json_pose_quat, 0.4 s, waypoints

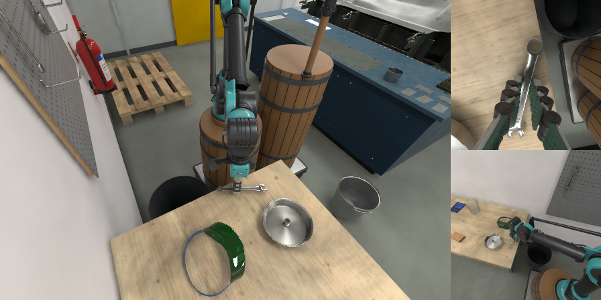R 481 487 29, 0 0 -100, -46 -89 0, 12. Camera 713 804 659, -33 -57 -75, -87 49 2
{"arm": {"position": [0.481, 0.487, 0.029], "rotation": [0.002, -0.971, 0.237, 0.000], "gripper": 0.012}}

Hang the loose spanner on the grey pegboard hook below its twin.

{"arm": {"position": [0.495, 0.467, 0.109], "rotation": [-0.003, -0.971, 0.237, -0.001], "gripper": 0.000}}
